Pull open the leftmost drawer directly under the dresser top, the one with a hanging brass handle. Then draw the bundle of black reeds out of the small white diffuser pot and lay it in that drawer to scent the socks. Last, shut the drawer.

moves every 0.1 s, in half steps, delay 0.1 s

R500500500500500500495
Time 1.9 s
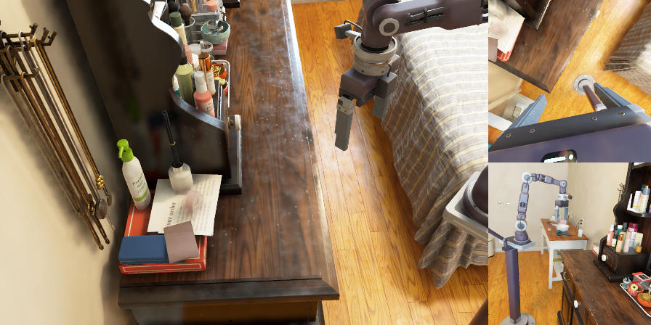C547 R551660416500600500572500569110e611588401

R499510501496502501500
R498524504491502503485
R497548508483506505500
R498570513476508509477
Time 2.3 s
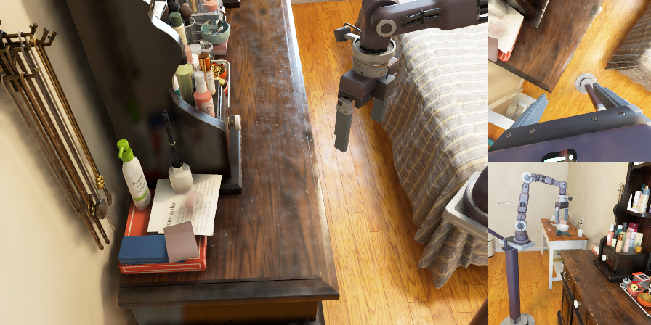C547 R550663417498600497573504569096e611588402

R498588516470512512500
R498596518467512515487
R500594520471512513500
R501584518476512512500
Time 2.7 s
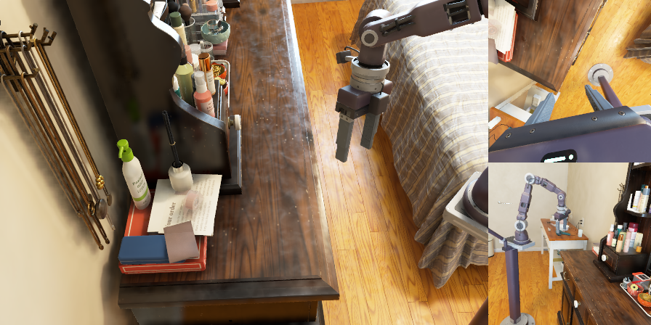C547 R550681420490596476576523560070e606590406

R502576517480510511487e462518553
R505572517483510508500e483520580
R508568517486508508500e505522601
R508564517486508508487e517528611
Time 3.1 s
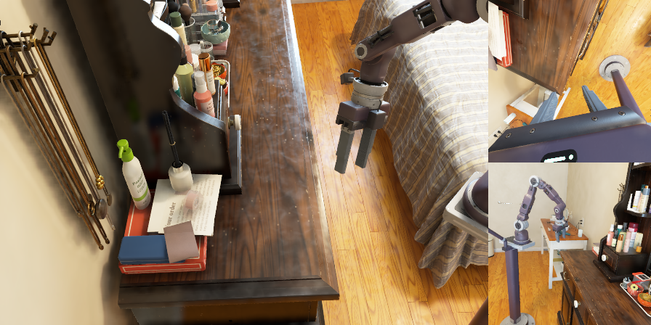C547 R550697423482591463579536550057e598593417

R511574520486510511500e524542624
R514588523484514512486e532562644
R516598526483514514500e542584651
R521600527486516514488e549600644
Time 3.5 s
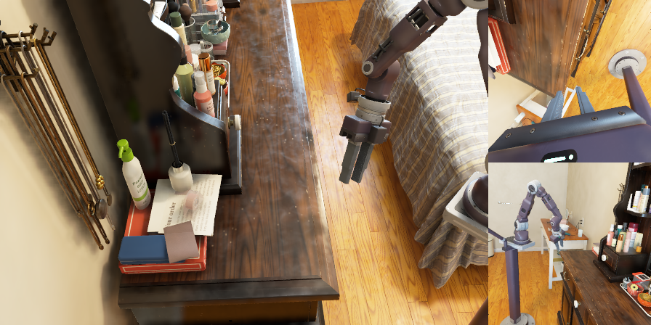C547 R553713427472585455579547540030e601602442

R521600527488516514500e554612629
R519600526490516515500e555620610
R516604526491518514500e557628595
R514606526493518513500e559634576
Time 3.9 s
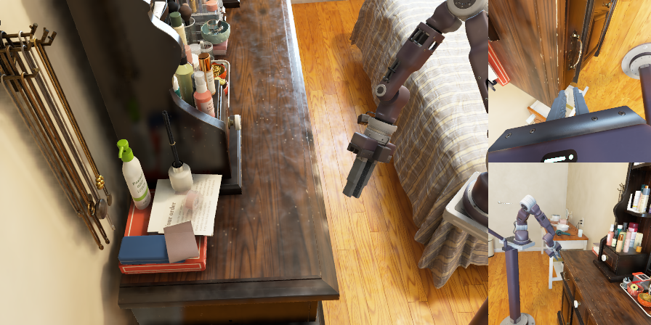C547 R556733432459577451577558526018e611624469

R508604526494520514500
R502606526494520514500
R494602522494520514500
R485596519493520515500
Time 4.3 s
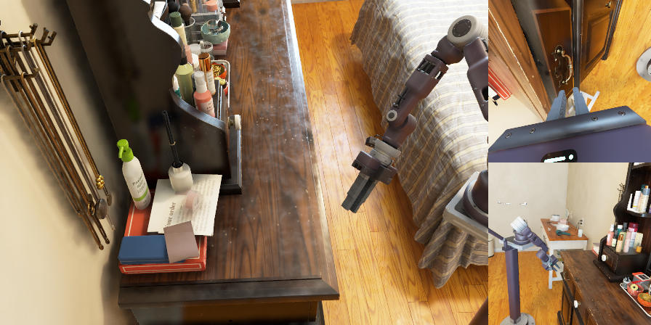C547 R557754437445569453573567513018e624653483

R484578515494518514500
R484556510497516511500
R489530505498510507500
R494512503
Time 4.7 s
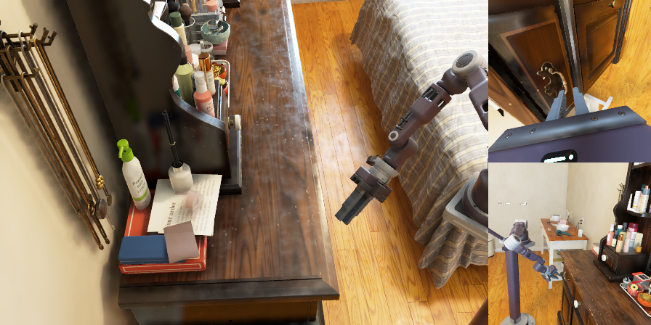C547 R554768440434561456568574502018e633678484

hold
hold
R486504494
R469508488
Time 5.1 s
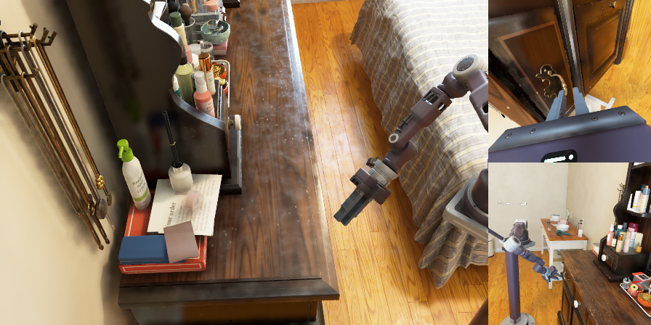C547 R553769440433560457567575501018e634680484

R455512482
R455514482
R462516484
R473516487
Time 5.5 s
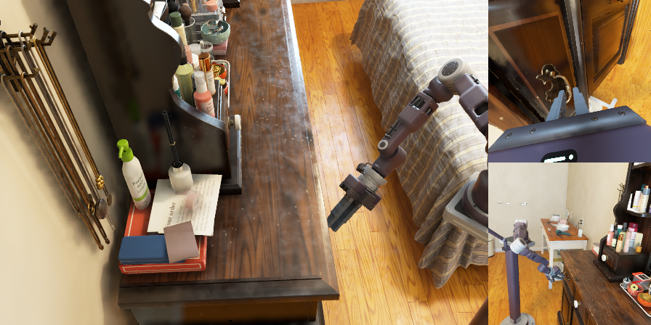C547 R545772437433560457567575501018e626683484

R480516488
R483514491
R489508494
hold
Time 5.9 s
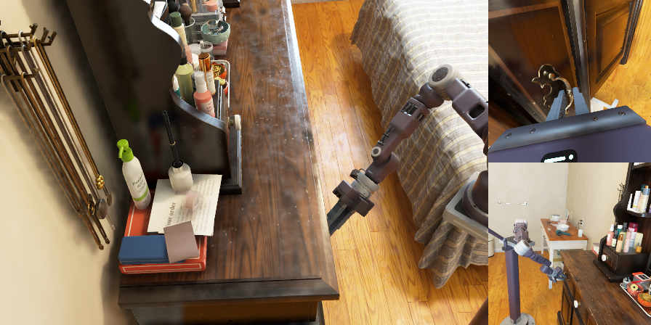C547 R541775434433560457567575501018e621686484

R500500500
R500500500500500500481
hold
hold
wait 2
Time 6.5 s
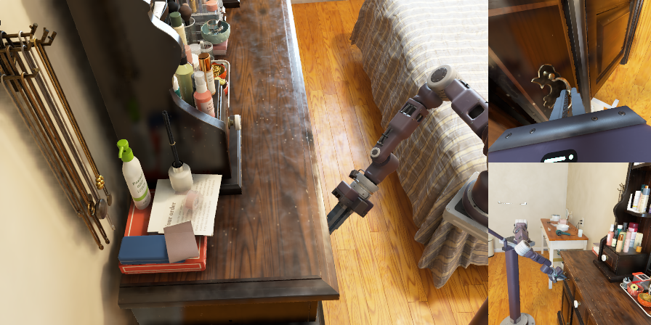C547 R540775434433560457566575501006e620687484

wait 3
R508498500
R514494500
R520488500
R521486499
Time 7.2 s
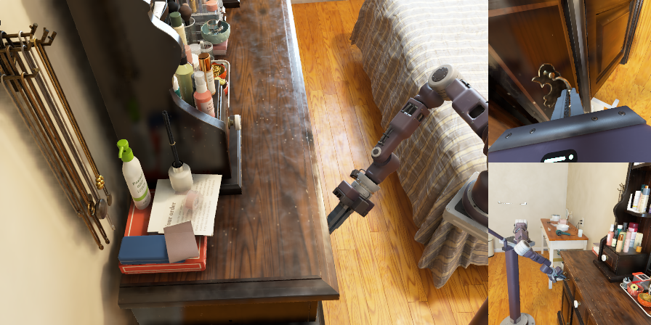C547 R541774434433560457567575500007e621686484

R527488499
R535494499
R557500498500500497500
R576502499
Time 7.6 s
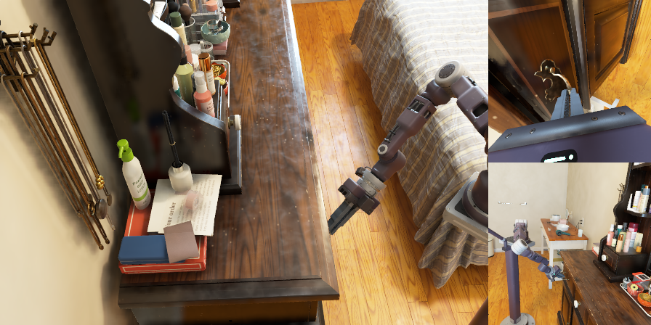C547 R545772434432559457566575500007e625685484

R588502499e568482496
R589504501e572482492
R575504500
R561504500
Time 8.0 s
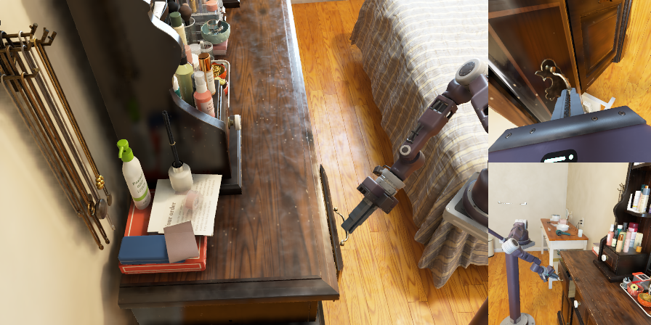C547 R559772434432559458565576501007e639683483

R551506501
R551512507502500493500e516478499
R556508504500500494500e507468502
R571500502e507458502
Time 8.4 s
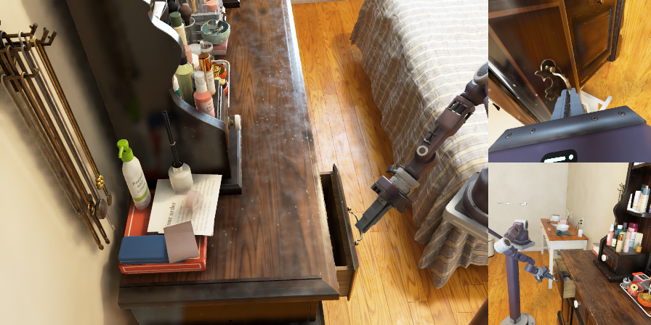C547 R567772434432560457566575501007e647682481

R588500502e510454502
R596504502e508458500
R599506502e497462503
R596506502e487468504
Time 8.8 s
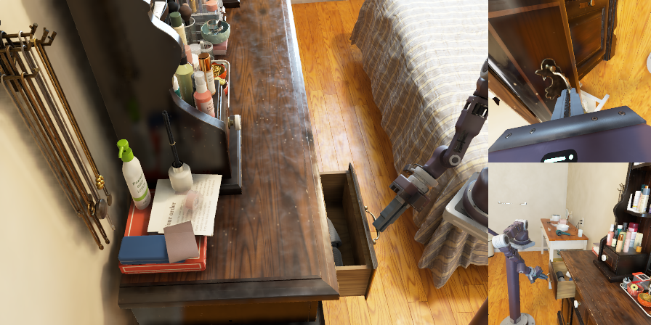C547 R580771434431559458565576500007e649676481

R590508502e483476505
R575508503e481484507
R555508503500498494519e483490505
R535506502
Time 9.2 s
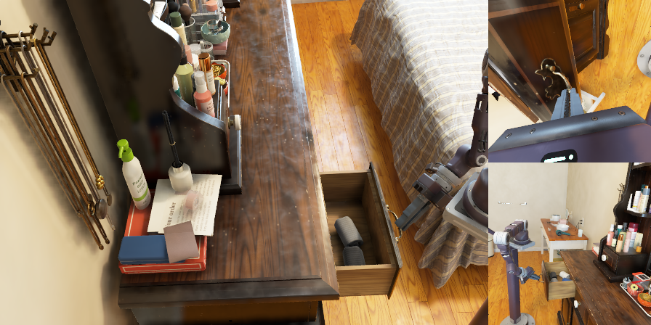C547 R595771434431559458565576500007e647672482

hold
hold
hold
hold
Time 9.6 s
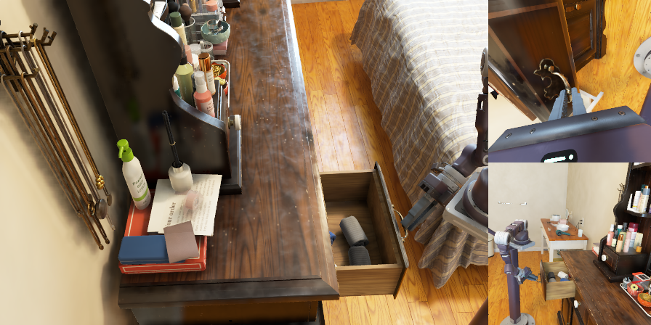C547 R598772434432559457565576500013e646672482

R500502500500500497500
hold
R499500501
hold
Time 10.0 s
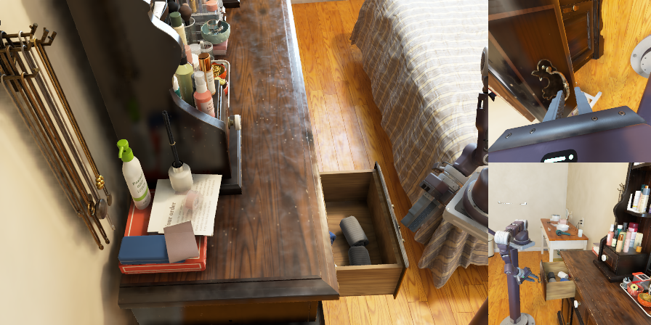C547 R599772434433561457567574501026e646671482

hold
R504486507497502497504e480484505
R507466516492506494500e456464509
R505440528486512488500e439434509
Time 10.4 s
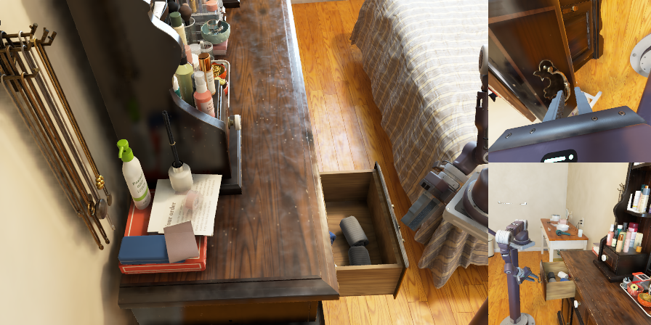C547 R599771435433561457567574500026e645670482

R501422538481516485500e442412500
R486408544479520484500e442398492
R469404543476522484500
R448410541478522485500
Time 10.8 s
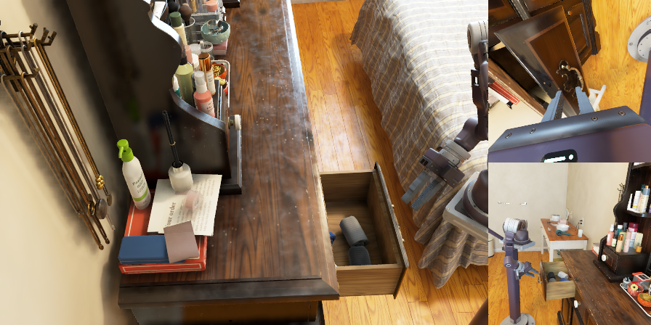C547 R599755443435563457574565482030e633653483

R430416539476520487500
R417424535478520488500
R409430529479520490500
R403434526482522490500
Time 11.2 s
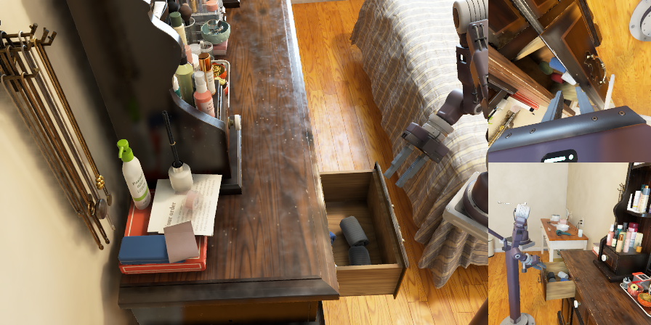C547 R585739450436563457577553463030e619635477

R399436522483522491500
R396438516483524494500
R396440510485524495500
R398440506486526494500
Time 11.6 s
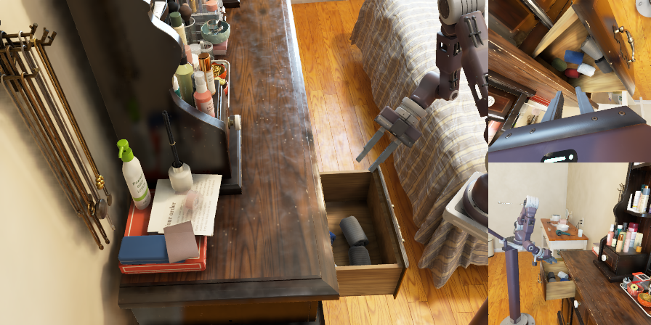C547 R567728454435563459574543449030e606624468

R397442502486526494500
R395442498486528497500
R394442493487528498500
R397440488487528498500
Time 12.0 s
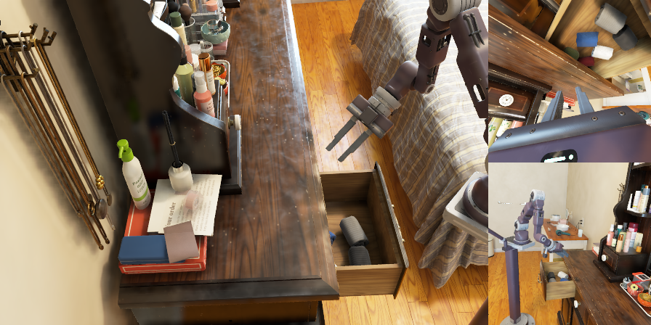C547 R545715453430563465564533431030e597614456

R396440483487530498500
R399440481489532500500
R399442478489534503500
R399440475489534503500
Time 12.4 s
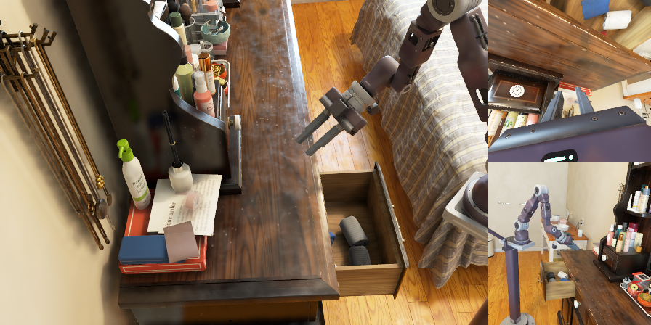C547 R527705450426562473552527419030e591607444

R400440474489536503500e473474423
R402440472487536504500
R400440471487538504500
R400442471487538507500
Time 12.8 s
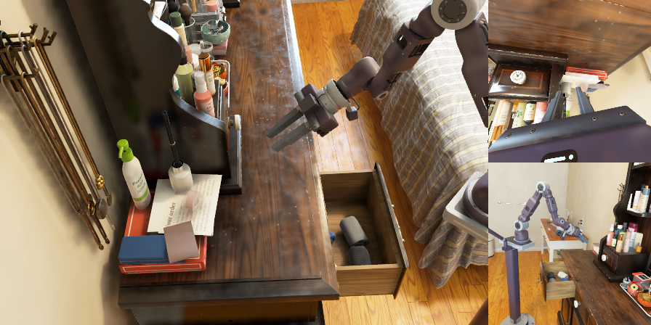C547 R507693445421559486531520407030e587602429

R403442471487538507500
R407446475487538507500
R409448477486538508500
R414456480486538508500
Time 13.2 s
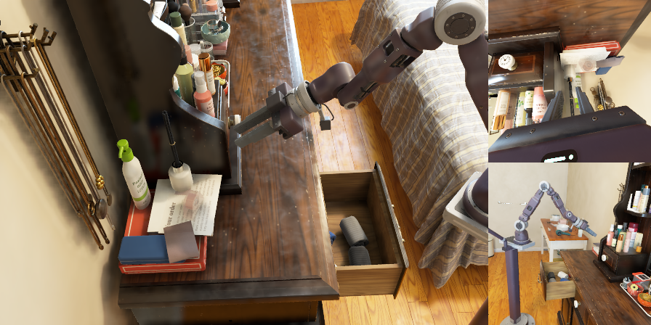C547 R486681439417555503503511401030e582600416

R420462483486536508500
R435470487490528507500
R452480493493520507500
R473490498496512504500
